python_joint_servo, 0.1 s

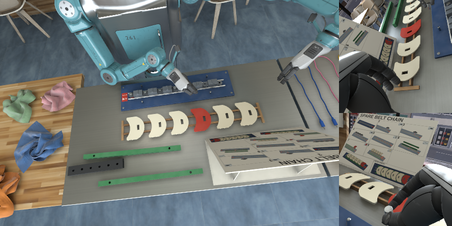R joints 36 -6 -67 109 -9 -71 74, 391 211 84, 11 62 -78, 95 16 27, 1, tips 15 35 125, 16 59 126, 7 44 67. L joints 61 86 -44 67 120 -87 -74, 416 572 154, 0 0 -100, -58 81 0, 56, tips 15 -11 124, 21 -82 126, 4 -83 125. Torso joints 279. Base. Camera 751 121 736, -38 -5 -93, 11 99 -10
right.servo_j([0.635, -0.113, -1.169, 1.897, -0.151, -1.239, 1.291])
right.gripper.move(0.001)
right.move_thumb(0.015, 0.035, 0.125)
right.move_index(0.016, 0.059, 0.126)
right.move_middle(0.007, 0.044, 0.067)
left.servo_j([1.061, 1.500, -0.765, 1.161, 2.092, -1.511, -1.292])
left.gripper.move(0.056)
left.move_thumb(0.015, -0.011, 0.124)
left.move_index(0.021, -0.082, 0.126)
left.move_middle(0.004, -0.083, 0.125)
torso.move(0.279)
base.move(0.000, 0.000, 0.000)

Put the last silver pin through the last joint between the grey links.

right.servo_j([0.647, -0.221, -1.268, 1.819, -0.173, -1.336, 1.573])
right.gripper.move(0.000)
right.move_thumb(0.015, 0.043, 0.123)
right.move_index(0.017, 0.053, 0.124)
right.move_middle(0.007, 0.044, 0.066)
left.servo_j([1.061, 1.501, -0.765, 1.163, 2.092, -1.511, -1.291])
